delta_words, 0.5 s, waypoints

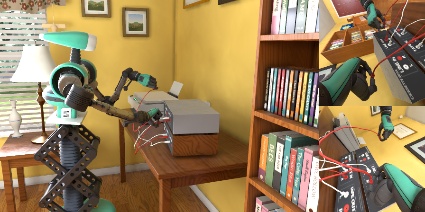R 2 433 1503, 63 67 40, 10 -58 81, 2, tips 18 34 106, 18 57 108, 7 45 62, -10 43 56, -22 41 51. L -12 274 1753, 85 45 28, -32 3 95, 2, tips 18 -34 107, 19 -56 108, 7 -45 64, -10 -43 57, -21 -42 51. Base. Camera 1380, 0 22 98, 100 0 0

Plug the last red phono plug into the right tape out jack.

R right 9 down 101 near 32 tipnear 8 ccw 6 tipright 12 close 1t501508496i502491495m500500500r500500500l500500500 L left 5 down 123 near 38 tipnear 12 cw 12 tipleft 8 close 2t500495498i501504498m500500500r499500499l500500499 B500500500
